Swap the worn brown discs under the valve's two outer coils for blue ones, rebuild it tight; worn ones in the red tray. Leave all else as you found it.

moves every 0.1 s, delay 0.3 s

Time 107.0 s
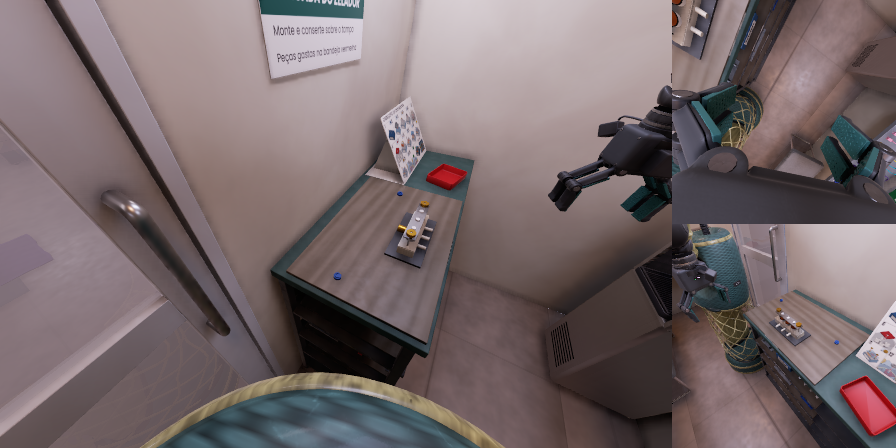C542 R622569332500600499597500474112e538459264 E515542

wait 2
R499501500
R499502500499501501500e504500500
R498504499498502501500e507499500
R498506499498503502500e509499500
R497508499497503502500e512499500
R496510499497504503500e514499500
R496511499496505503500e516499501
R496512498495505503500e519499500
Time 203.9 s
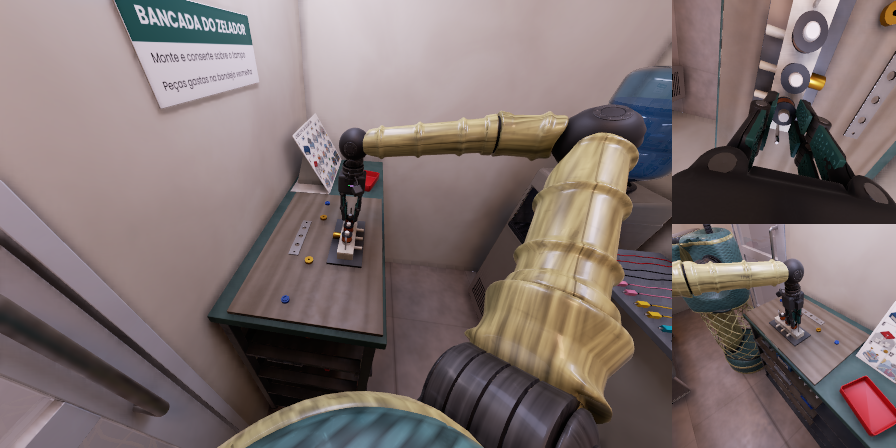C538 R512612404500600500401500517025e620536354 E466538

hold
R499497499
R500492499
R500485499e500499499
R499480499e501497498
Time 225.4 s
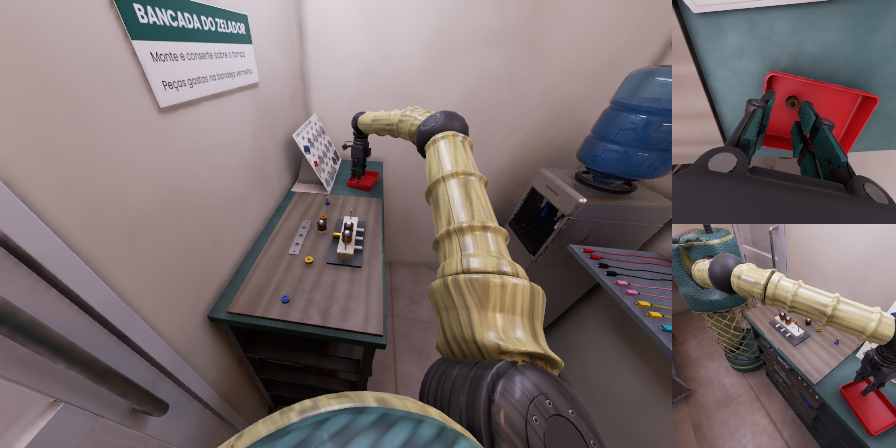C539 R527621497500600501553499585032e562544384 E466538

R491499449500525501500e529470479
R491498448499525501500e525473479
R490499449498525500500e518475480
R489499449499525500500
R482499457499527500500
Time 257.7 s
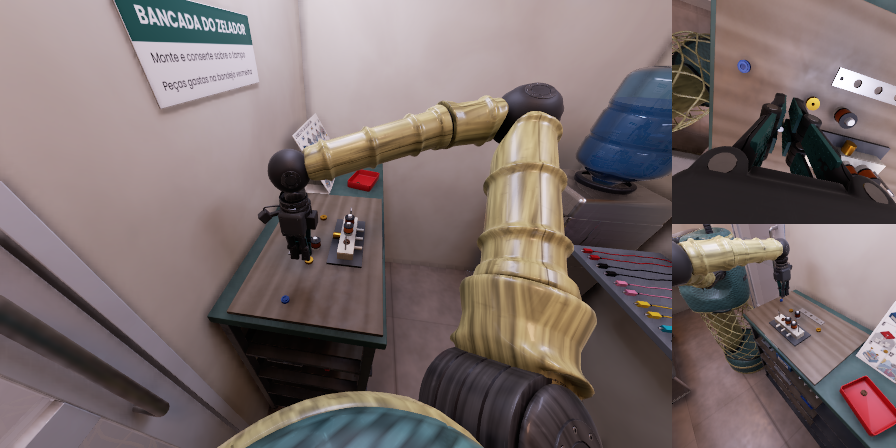C539 R474610353501600501516499599008e593529369 E466538

R476515476
R485509485
R492504492
R496501497
R498500499
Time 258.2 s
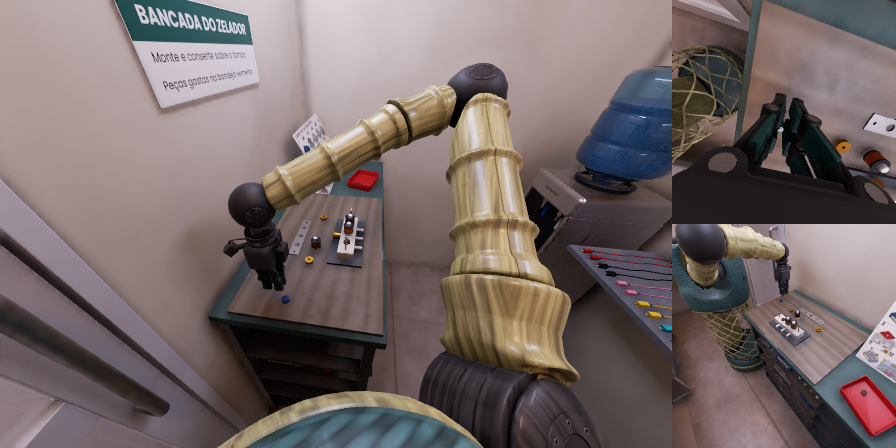C538 R459620338501600501516499599008e568522374 E466538

hold
hold
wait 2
R500500500
R501500500
hold
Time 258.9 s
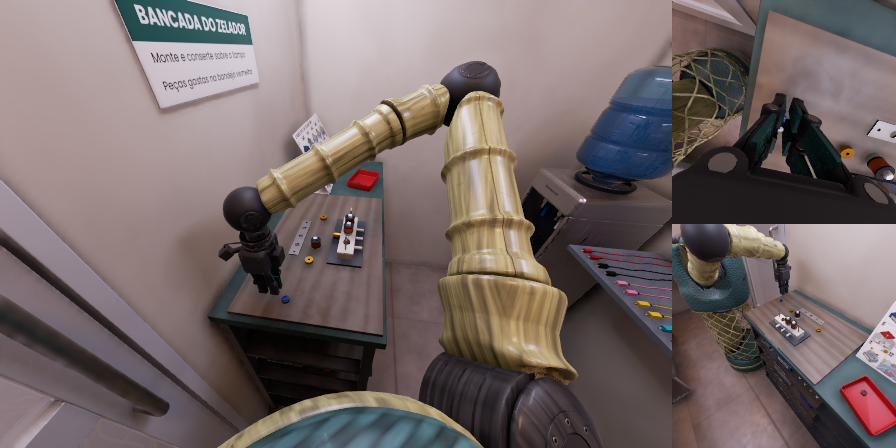C538 R457620336500600500516500599008e564522375 E466538

hold
hold
R505504500
R510508500
R510509499e508509503
R506508499
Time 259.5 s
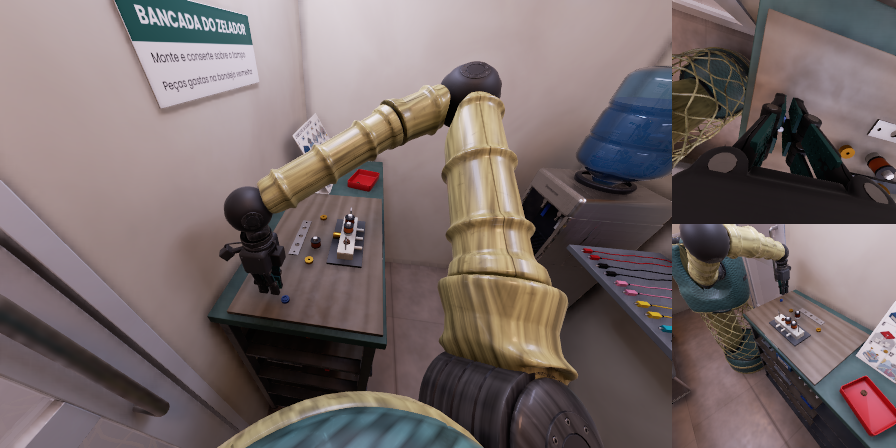C538 R458621336500600500516500599008e564522375 E466538

R502507500
R500506500
R500505500
R500505500
hold
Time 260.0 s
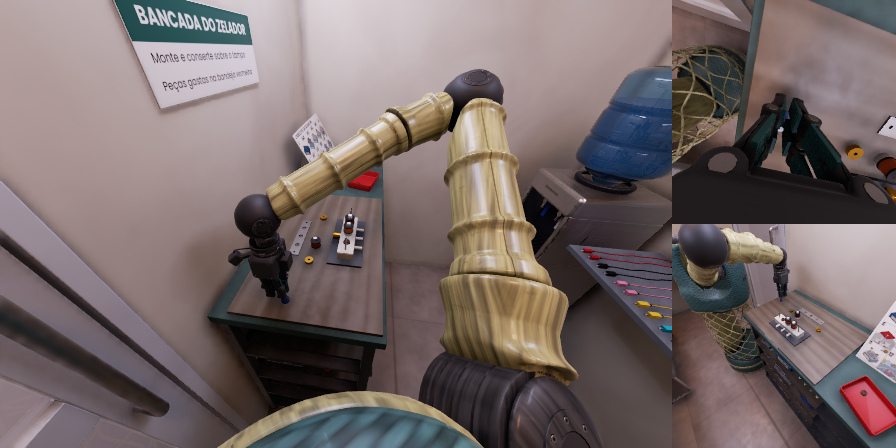C539 R461625336500600500516500599008e567525376 E466538

hold
hold
R500500499500500500516
hold
hold
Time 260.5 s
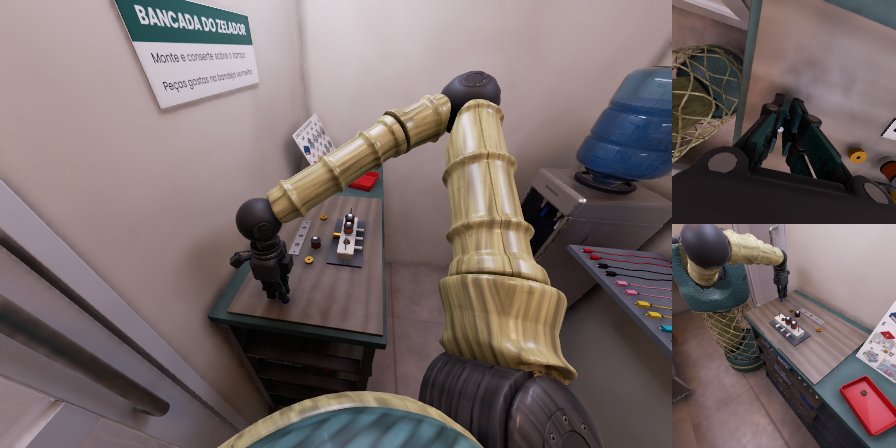C538 R461627336500600500516500599008e567525376 E466538

hold
R500498500
R500491500
R501483501500498500500
R505479505500494500500
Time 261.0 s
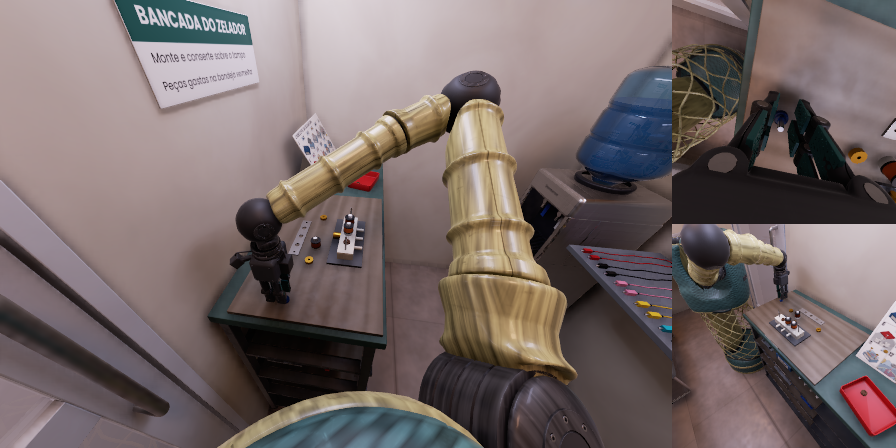C538 R462627336500600500516500599024e566525376 E466538

R511480511500489500518e526505496
R520482520500480500500e538514496
R528484528500473500500e548520494
R532483532500468500500e552523491
R534483533500466500500e551525489
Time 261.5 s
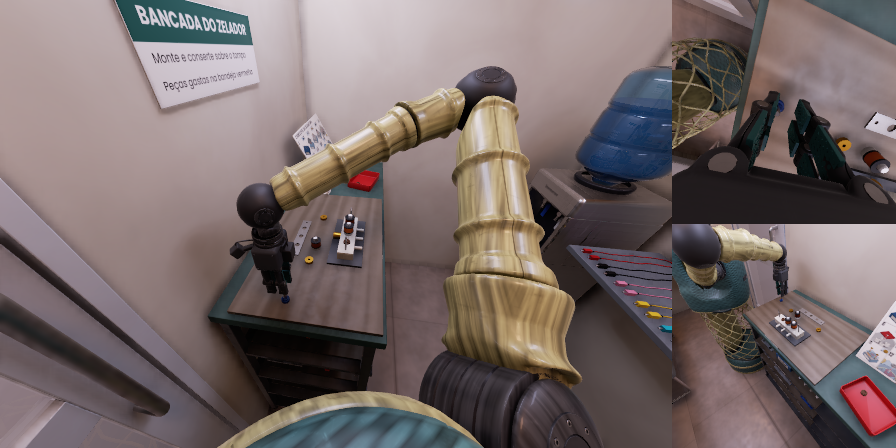C538 R464618339500600500508500600026e574524374 E466538

R534483534501465500500e547524487
R534483535501465499500e544525487
R535486535501465499500
R535491535501464499500
R536495536501464500500
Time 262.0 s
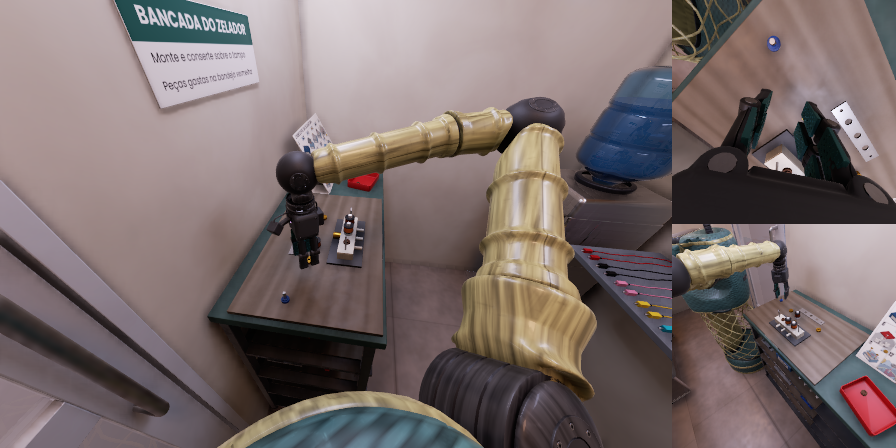C539 R481609355499600500452500587042e601537368 E466538

R536499536501465500500
R531501531501470499500
R524502524501476499500
R514501515501486499500
R507500508501494499500
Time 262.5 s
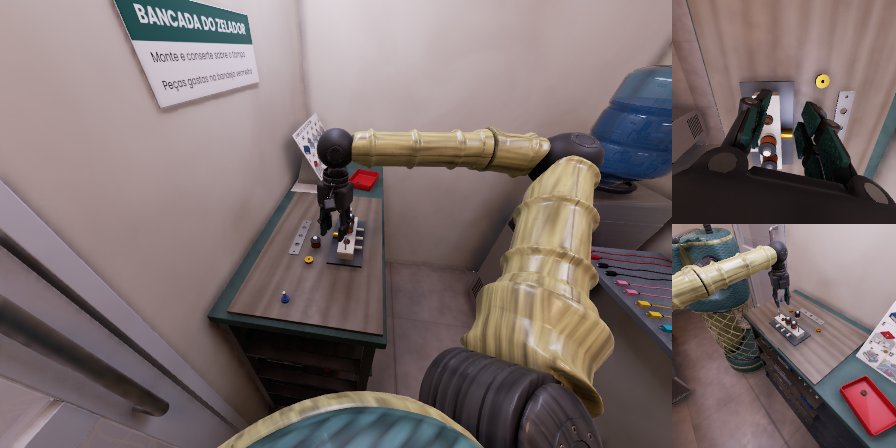C538 R500605374499600499408499539042e621551360 E466538

R502500503
hold
hold
hold
R499508499500500500491
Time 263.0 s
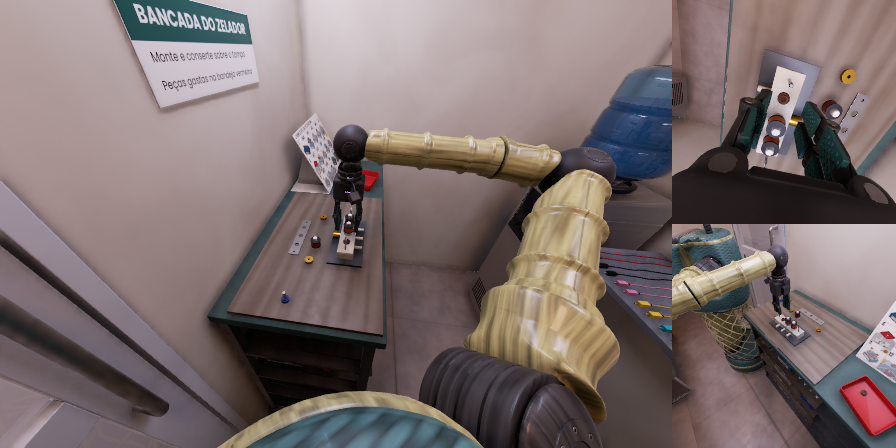C539 R508605382500600500401500517042e626556357 E466538

R499517499
R500524499e500511502
R500526499
R500524499
R499519499
R499511500
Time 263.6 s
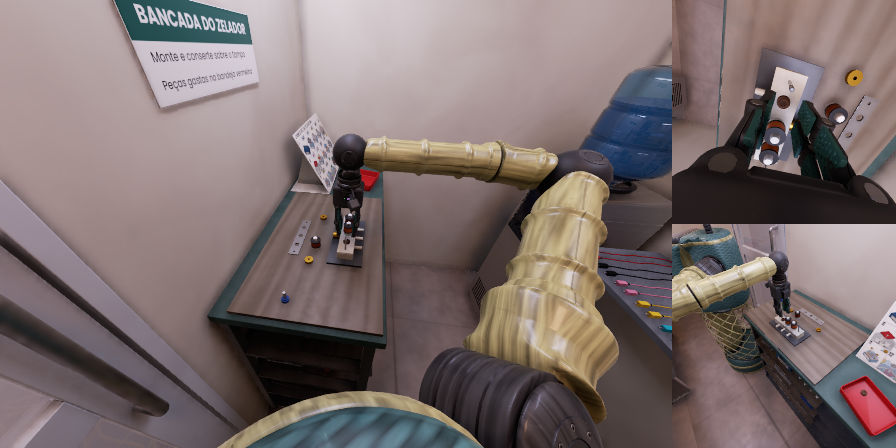C539 R508612382500600500401500517033e626558357 E466538

R500507500
R500503499
hold
hold
R499499500500500500481
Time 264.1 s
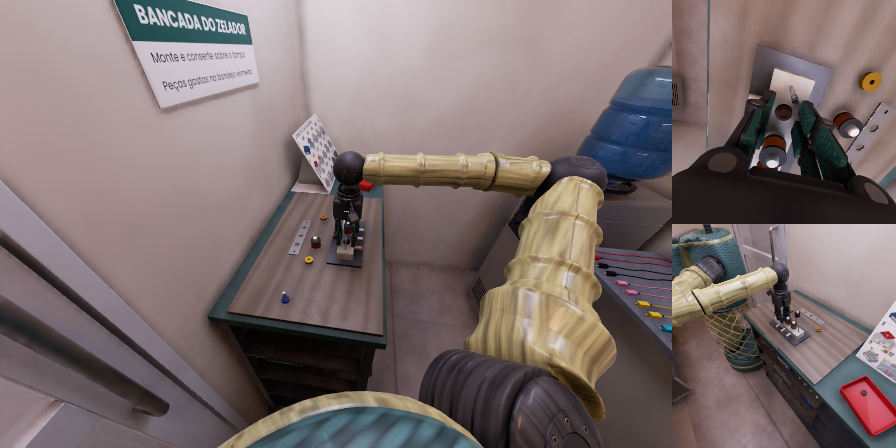C539 R508621382500600500401500517033e626561358 E466538

hold
hold
hold
hold
hold
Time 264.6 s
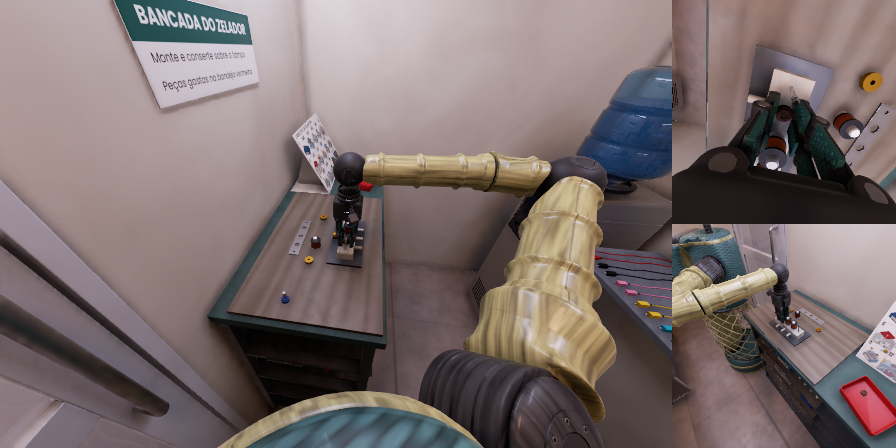C539 R508621382500600500401500517018e626561358 E466538

R500496499
R500491499
R500483499
R499477499
R499477500
R500478501
R501478504500502500500
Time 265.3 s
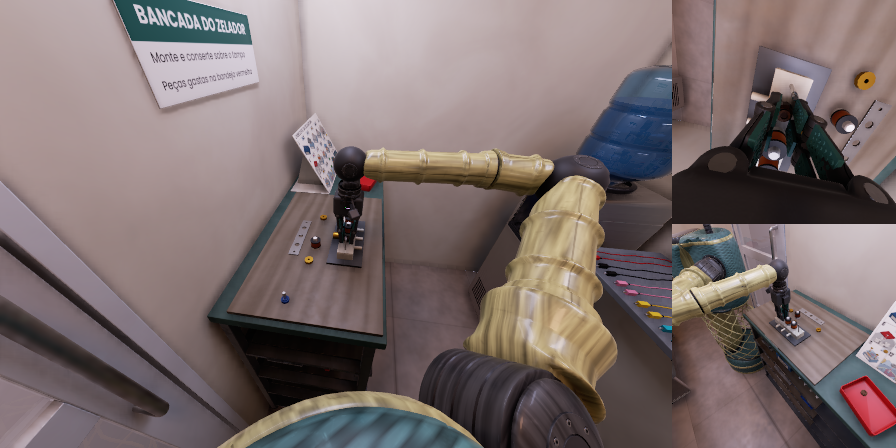C539 R508617382500600500401500517018e626560357 E466538

R502481509500505500500
R504487522500510500500
R507494536500516499500
R511498550500522499500
R514499560501527500500e494501505
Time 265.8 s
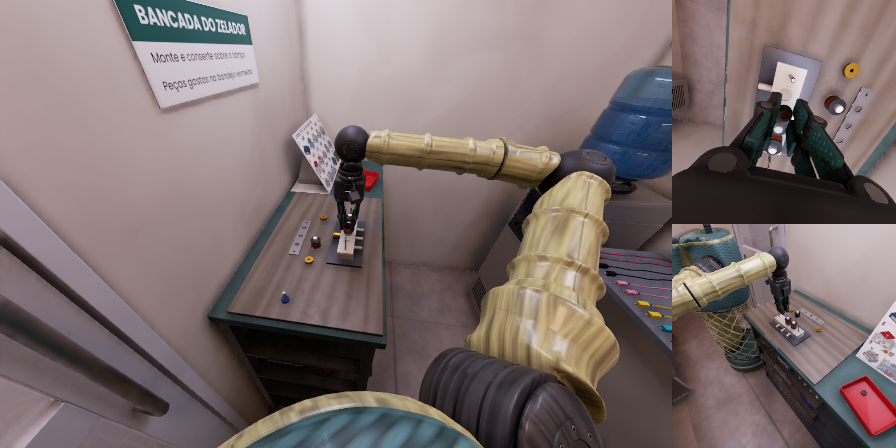C538 R509605385500600500402500522018e626557357 E466538

R515499564501530500500
R515501564501530500500
R515504564501530499500
R515506564501530499500
R514509564502530500500e481496513
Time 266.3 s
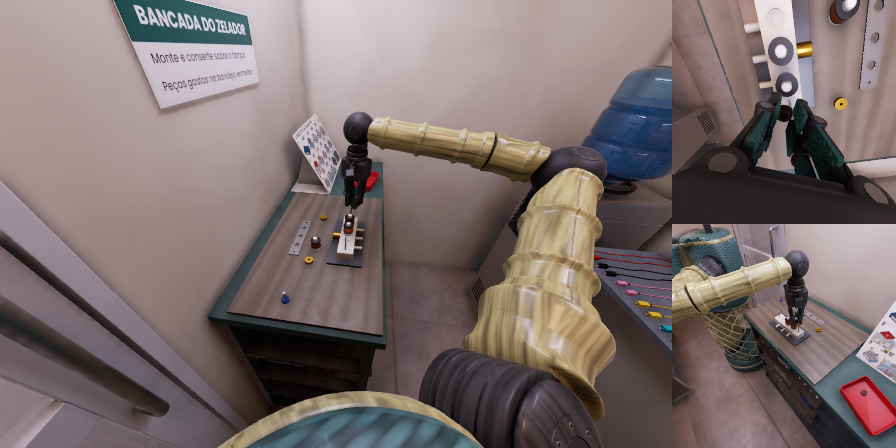C539 R516604414500600499422501563018e623556359 E466538

R514512564502530500500e479497514
R515513564502530499500e475497516
R515512564501530499500
R515513564501530499500
R514513564502530500500
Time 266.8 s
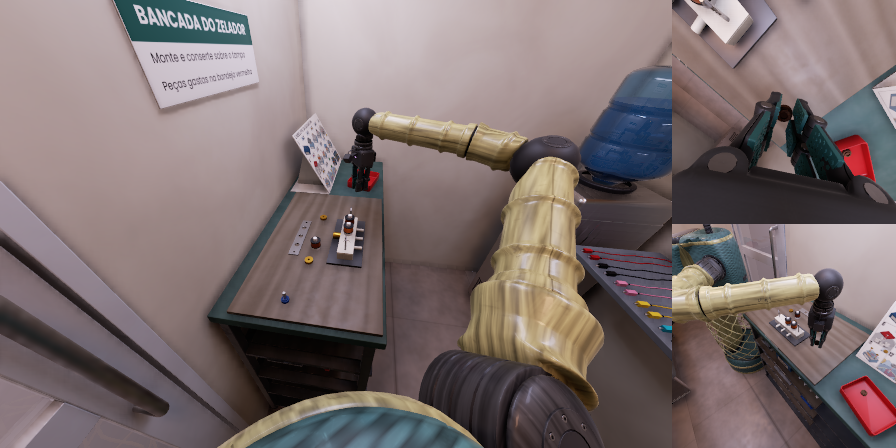C539 R524609448500600499467501594018e614553365 E466538

R514512564502530499500
R514512562502529499500e452507523
R511510551502525499500e456511520
R509508538502519499500
R506503524502511499500
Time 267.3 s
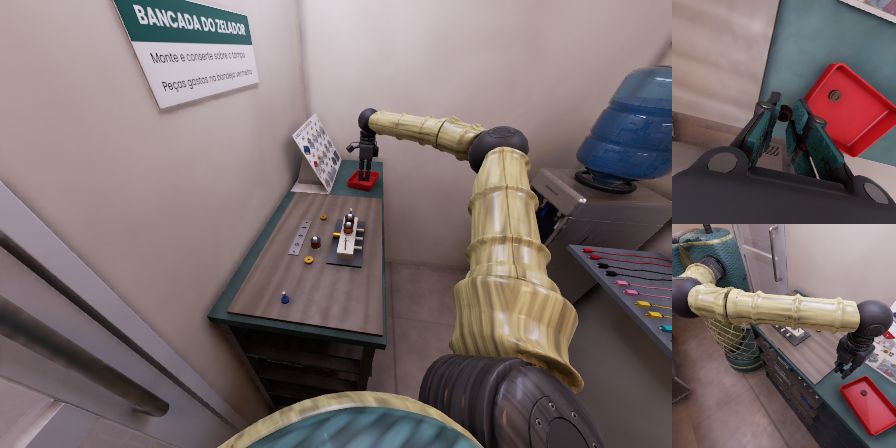C539 R532615482500600498522502598018e594551376 E466538

R502501512501505500500
R500500504
R498499501
hold
R500500499
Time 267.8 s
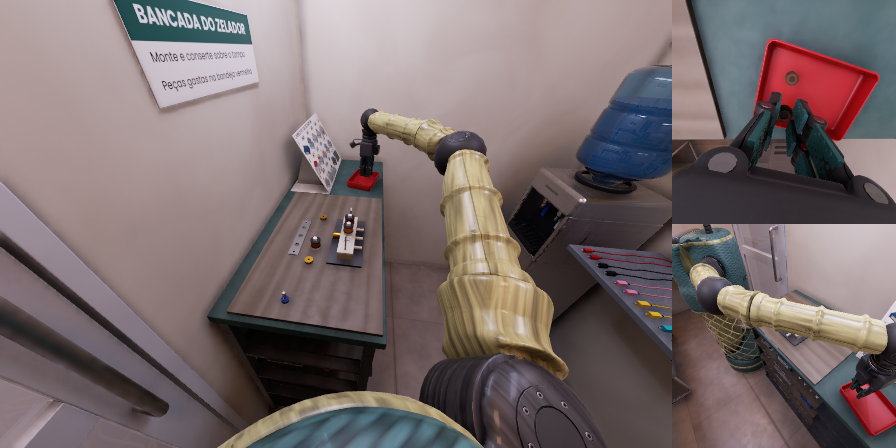C539 R536619498500600499544501590018e576555384 E466538

R501501499
R502507499
R502514498
R502520498
R502522499
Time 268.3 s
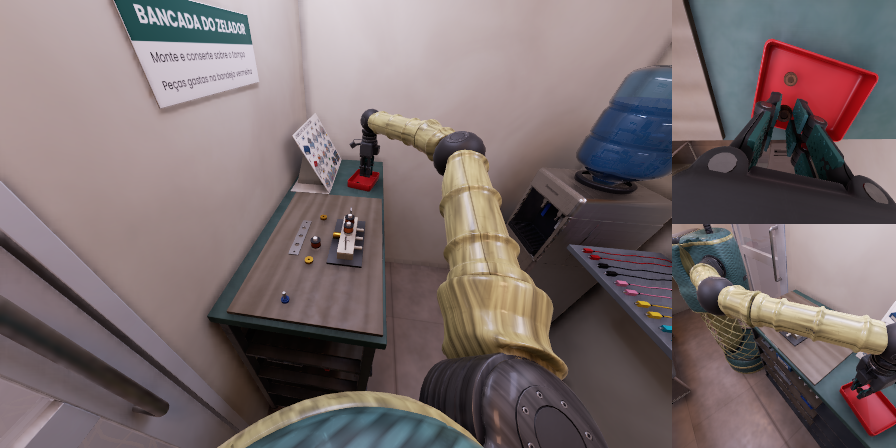C539 R536619498500600500544500590018e576556384 E466538

R500521499
R499516500
R499510499
R499506499
hold
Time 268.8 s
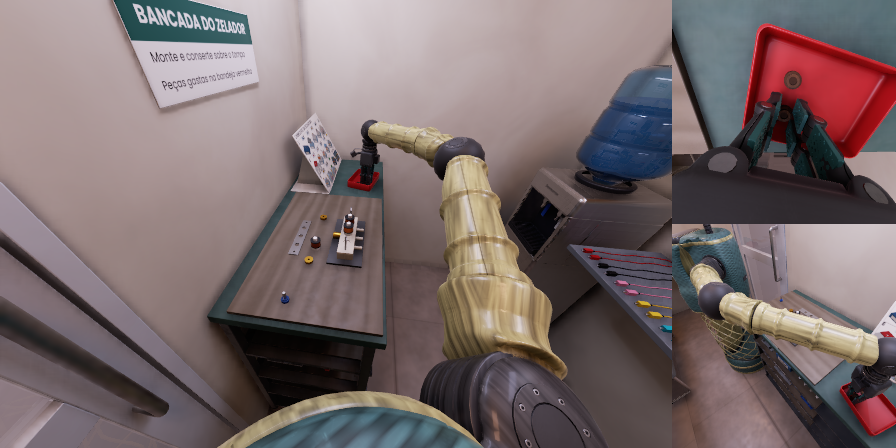C539 R537629497500600500544500590018e577559384 E466538

hold
R500501499500500500514
hold
hold
hold
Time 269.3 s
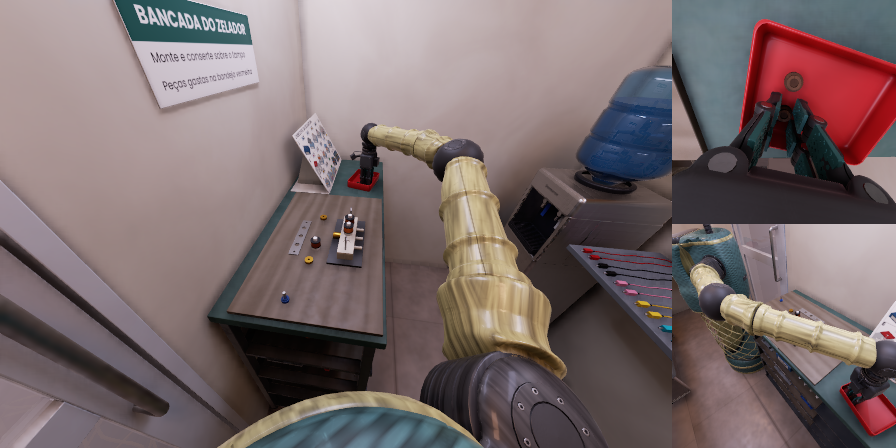C538 R537632498500600500544500590018e577560385 E466538

R499493499e501501500
R499484499e501496499
R499477499e500492499
R498473497e501490498
R495476491500502499500
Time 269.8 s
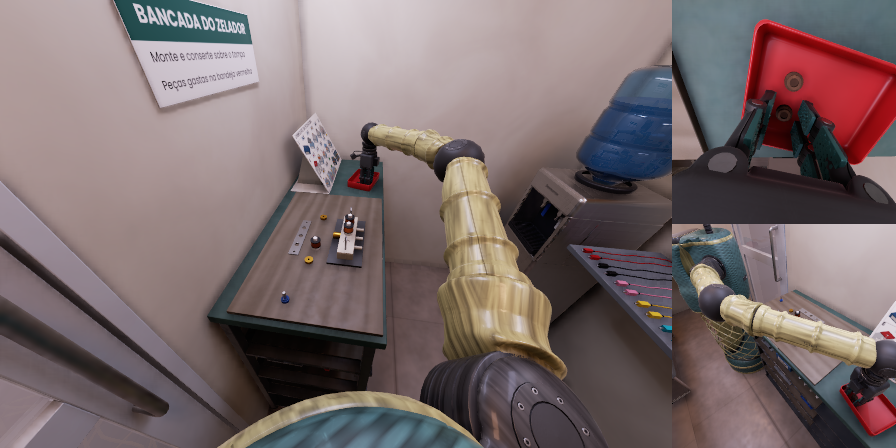C539 R537631497500600500544500590032e578560384 E466538

R492481482500504499500
R488485470500507500510
R482487457500509501500
R477487448500511501500e538490483
R475487443499513500500e534492483
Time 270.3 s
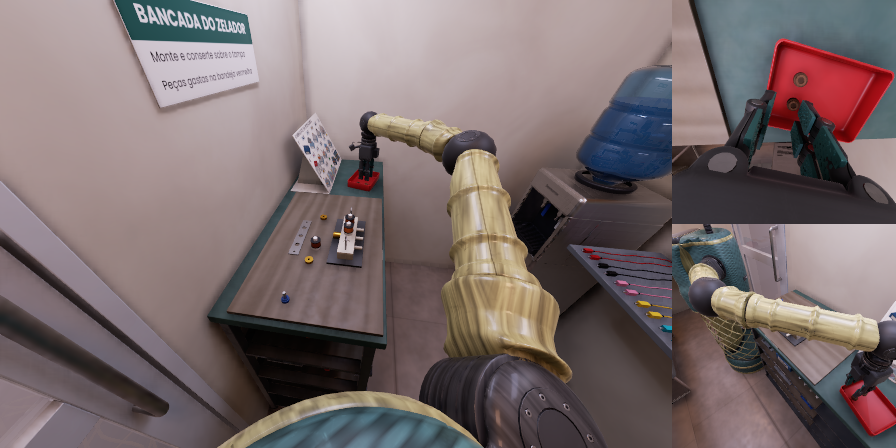C539 R535620492501600500548499588032e581555382 E466538

R474486441499513500500e530493484
R473486440499513500500e526494485
R474486441498513501500
R474487442498513501500
R473487441498514500500
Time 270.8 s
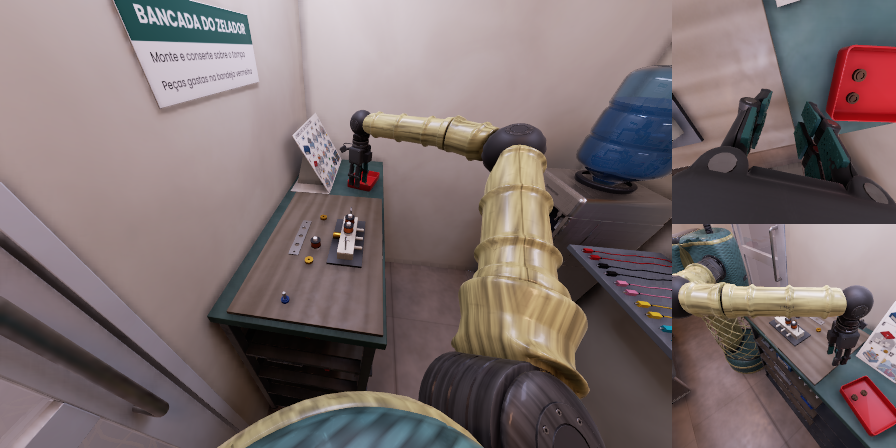C539 R522613464501600502566498575042e600549373 E466538

R474487440499514500500e511496492
R474489440499513500500e509496493
R474492441499513501500e505495495
R473495441498513501500e502495497
R473498440498513500500e499493498
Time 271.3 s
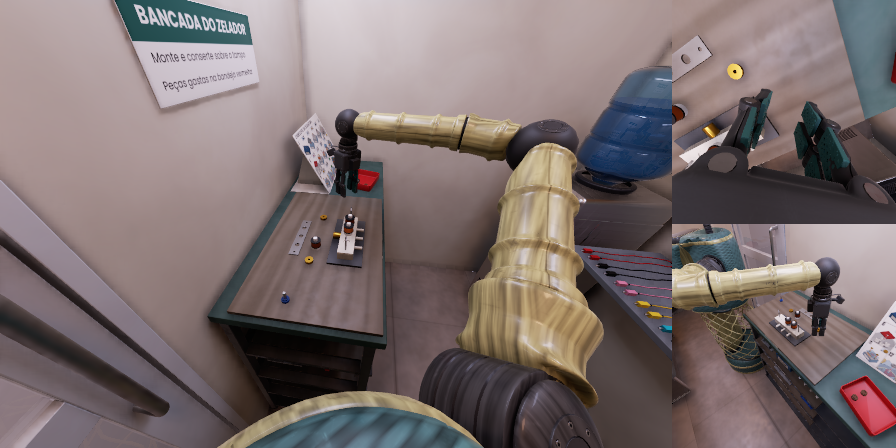C538 R509606433501600501583499556042e609545367 E466538

R473502440499513500500e497491499
R473506440499513500500e493490501
R473509440498514501500e489490503
R474512441498514501500e486489504
R474513441499513500500e481487506
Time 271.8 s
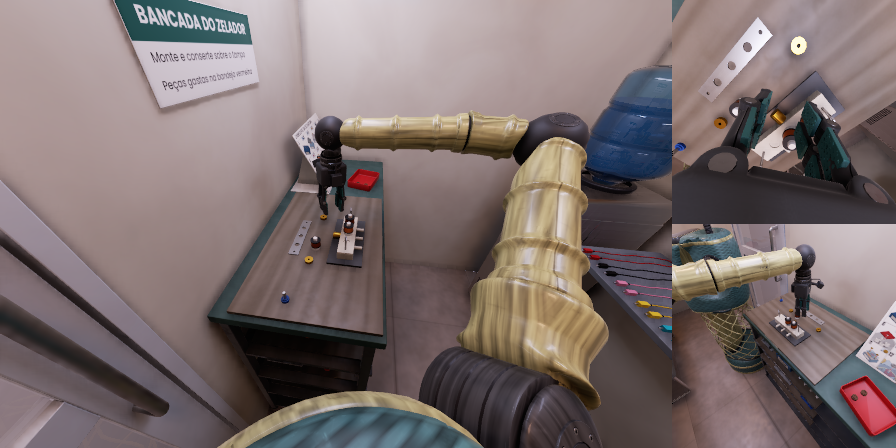C539 R495606401501600501594499535042e610542365 E466538

R474513441499513500500e476485507
R473513441499513500500e472482508
R474513441499513501500e467480507
R474514441499513501500e462478507
R474513442498514500500e457479508
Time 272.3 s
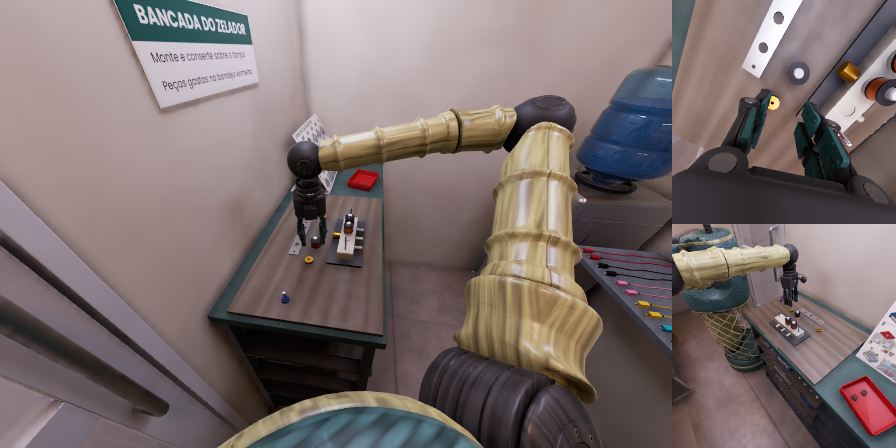C539 R481612370501600501599499511042e601534367 E466538

R477512449498512500500e457481506
R481510459499509501500e464485504
R488506472499506501500e475490502
R493503484e485495502
R496502492e493499502
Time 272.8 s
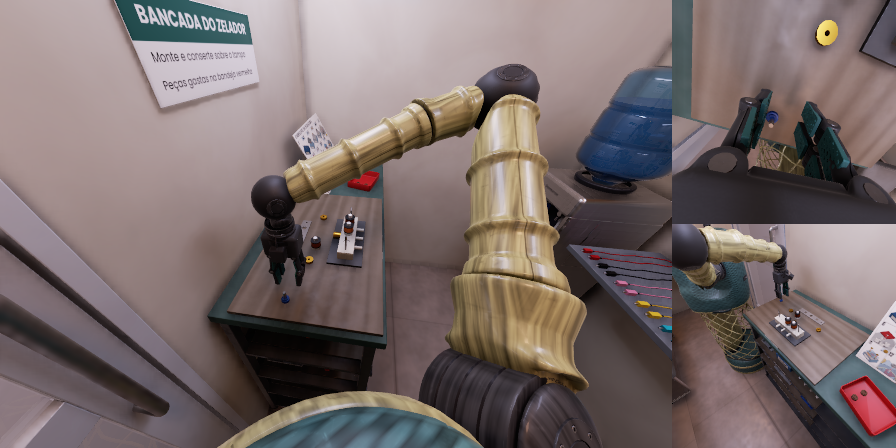C538 R468619342501600501599499488042e580522371 E466538

R497501497e497501501
hold
R499500500500501500500
R500500500
hold
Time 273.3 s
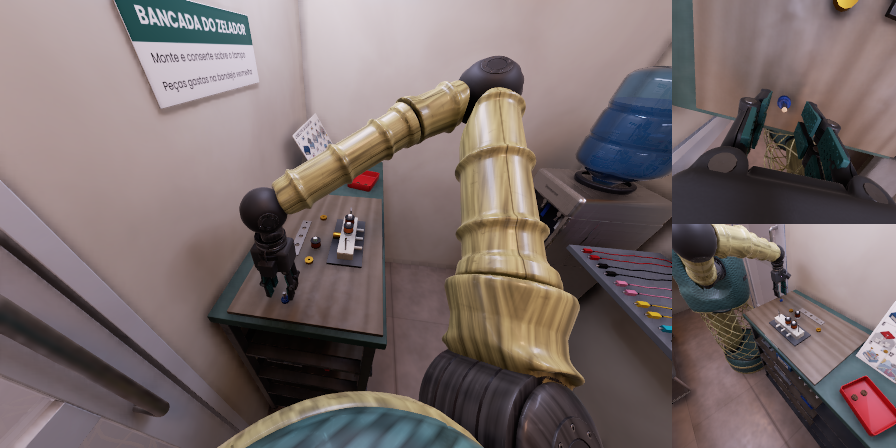C538 R465620335500600500599500484042e572519372 E466538

R501503500500500500492
R501508500
R500514500
R500518500
R500517500e495509506
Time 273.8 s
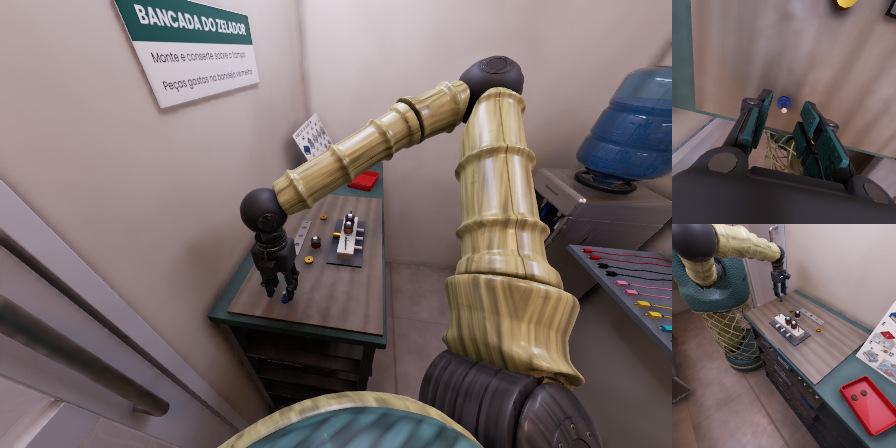C538 R465621336500600500599500483034e572520372 E466538

R500511500
R500507500
R500505500
R499503500
hold
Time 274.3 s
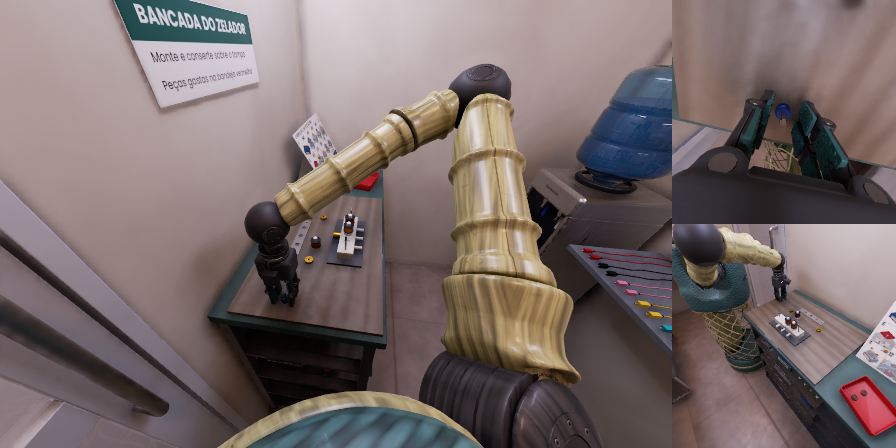C539 R465629336500600500599500483034e569523374 E466538

R500500500
R500500499500500500480
hold
hold
hold
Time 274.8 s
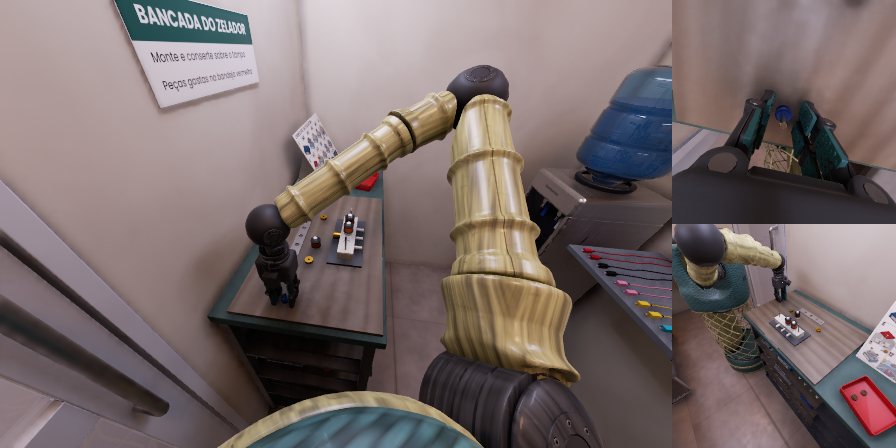C538 R465630336500600500599500483034e568523375 E466538

hold
R500500500
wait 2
R500496500
R500491500
R502486501
R506482505
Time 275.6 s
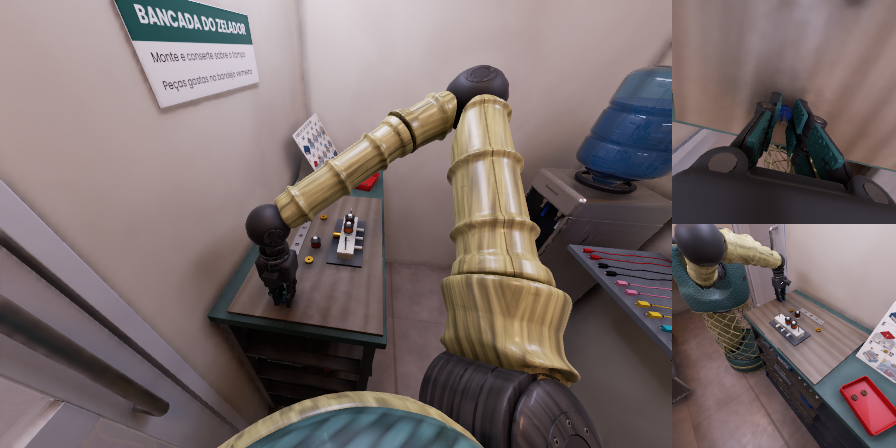C538 R465630336500600500599500483018e568523375 E466538

R513480514e530504494
R521480523e541510493
R526479529e547512489
R527477530e547512487
R528476530e545514486
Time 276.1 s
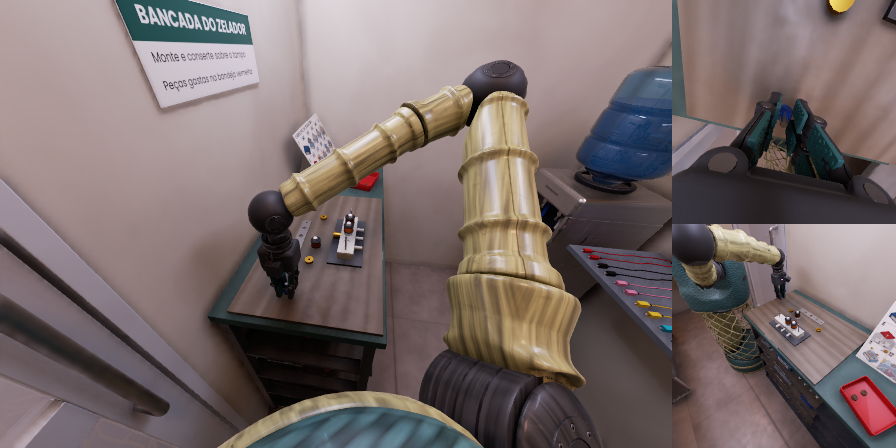C538 R469622339500600500599500483018e577522372 E466538

R528476531e542515486
R529478532e539516486
R529479533e535518487
R530485533
R532492535
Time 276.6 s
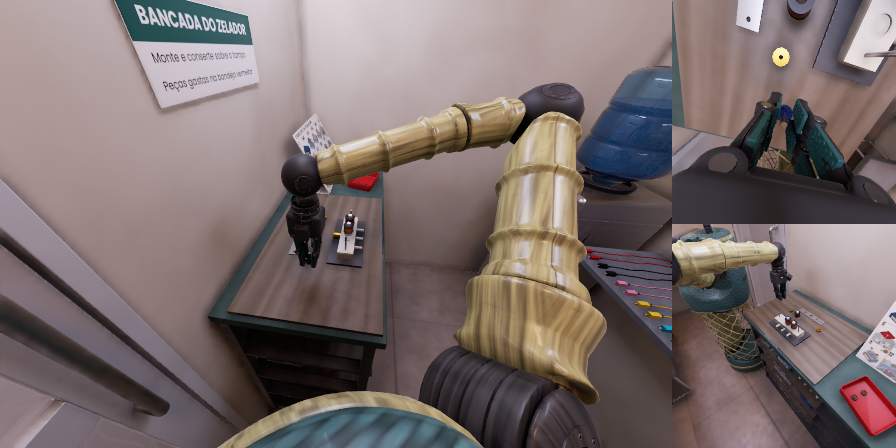C538 R483610355500600499599500483018e602530365 E466538

R532498536
R531501535
R525507528
R517512519e512520497
R508518509e506515500
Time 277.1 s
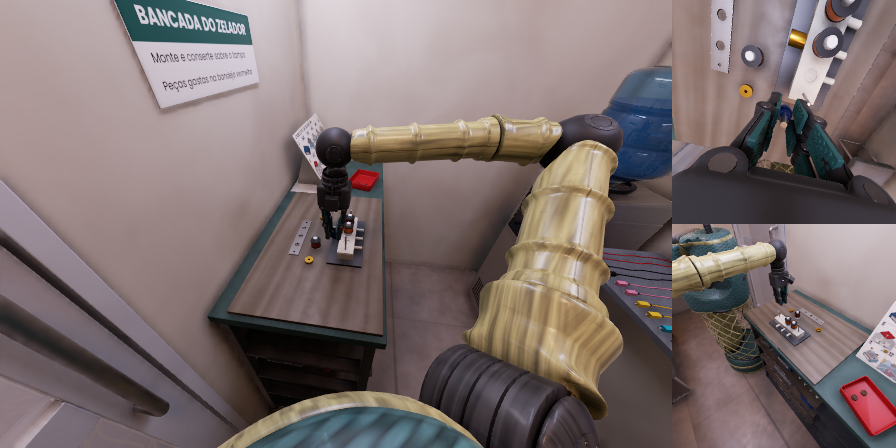C538 R500604373500600499599500483018e620542357 E466538

R502522503
R499517499
R499510499
hold
R500501500
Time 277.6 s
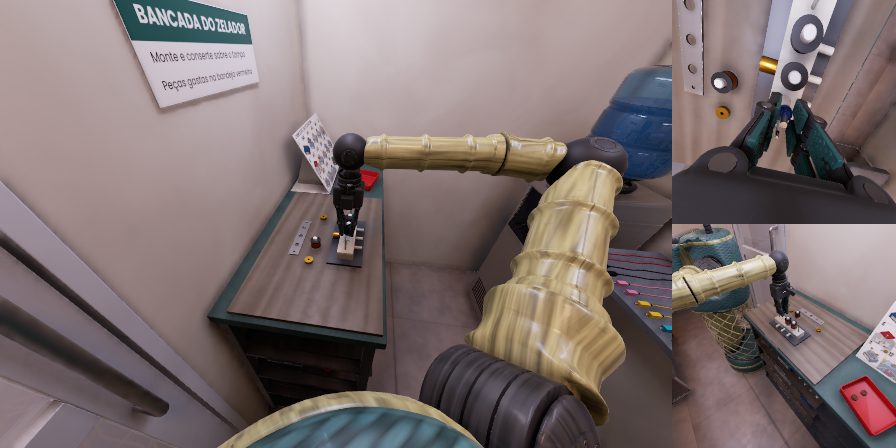C539 R508611382500600500599500483018e626551355 E466538

hold
hold
hold
hold
R499505500
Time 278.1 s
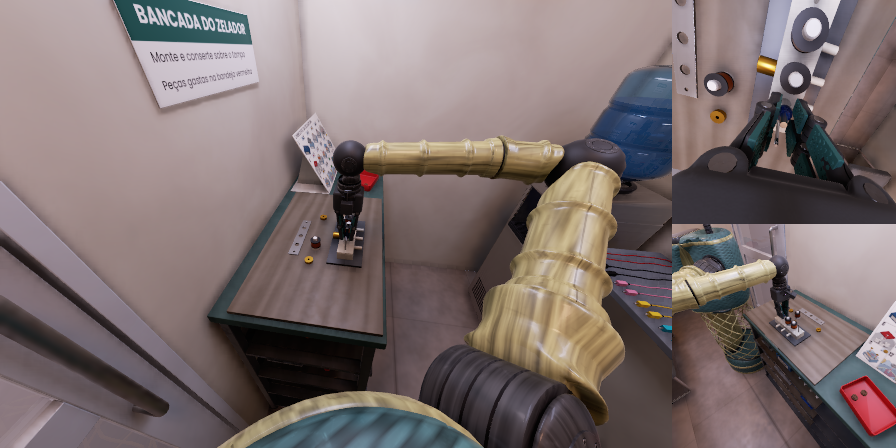C539 R508614382500600500599500483018e626551356 E466538

R499511500
R500513500
R500512499
R500508499
R500505499
R500504499
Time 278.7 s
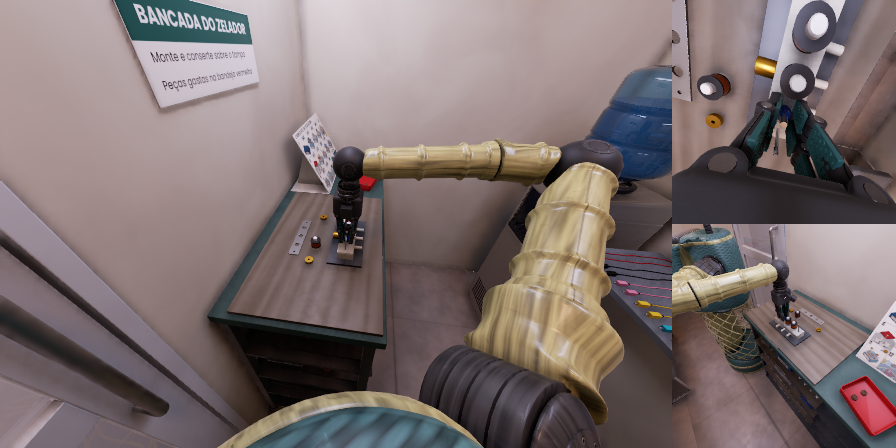C539 R508618382501600500599499483018e625552356 E466538

R499504500
R499503500500499500500
hold
hold
R500501500
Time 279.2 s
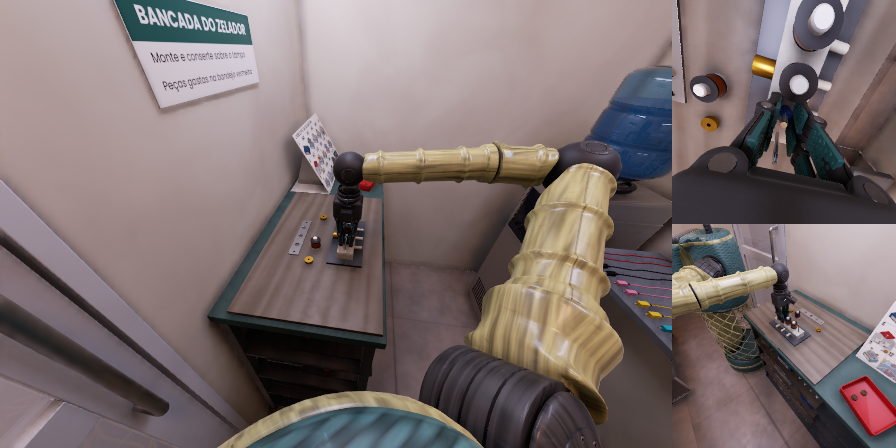C538 R508621382501600500599499483018e625553357 E466538

R500500500500500500514
hold
hold
hold
R499497499
R499490499
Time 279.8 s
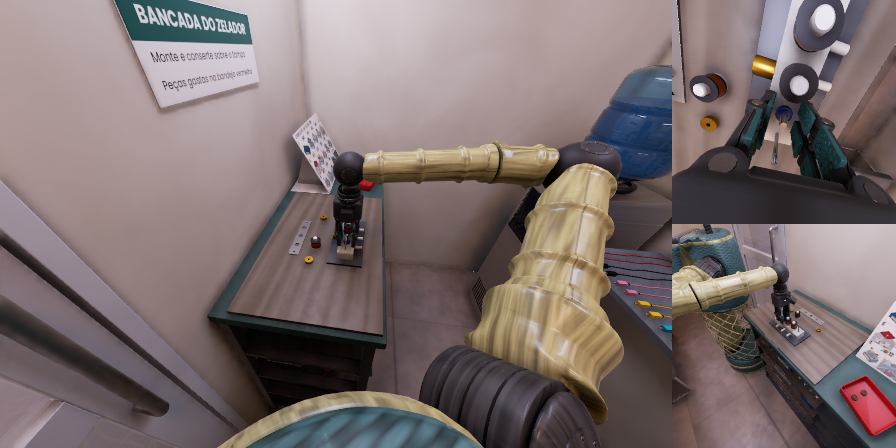C539 R508621382500600500599500484032e625553356 E466538

R499482499
R500477499
R499476500
R496476501
R490478501500500500514e491489504
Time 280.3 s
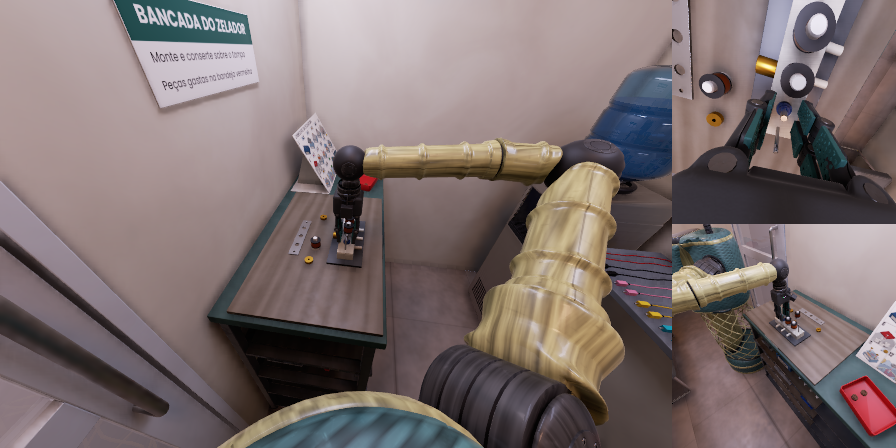C539 R508615382500600500599500484032e625552356 E466538

R476484503
R463494505
R455506507
R456516506
R467521505e466490517
